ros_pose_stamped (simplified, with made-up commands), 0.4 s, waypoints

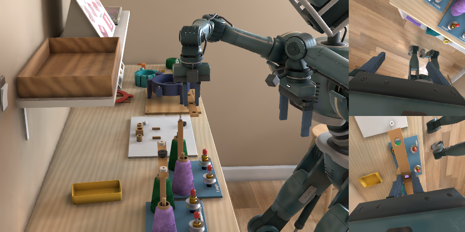R 488 -38 268, -1 0 -100, -98 20 0, 24. L 307 286 301, 0 0 -100, 0 -100 0, 110. Base. Camera 964 1445 830, -25 -90 -36, -96 27 0
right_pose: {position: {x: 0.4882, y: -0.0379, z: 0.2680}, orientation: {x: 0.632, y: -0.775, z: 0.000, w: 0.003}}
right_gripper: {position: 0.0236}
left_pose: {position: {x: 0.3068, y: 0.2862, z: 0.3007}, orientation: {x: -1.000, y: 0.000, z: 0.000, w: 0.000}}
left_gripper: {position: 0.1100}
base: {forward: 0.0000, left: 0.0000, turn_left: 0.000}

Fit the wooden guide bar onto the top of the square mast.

right_pose: {position: {x: 0.5004, y: -0.0255, z: 0.2602}, orientation: {x: 0.632, y: -0.775, z: 0.001, w: 0.000}}
right_gripper: {position: 0.0150}
left_pose: {position: {x: 0.3067, y: 0.2861, z: 0.3009}, orientation: {x: -1.000, y: 0.000, z: 0.000, w: 0.000}}
base: {forward: 0.0001, left: 0.0001, turn_left: 0.000}
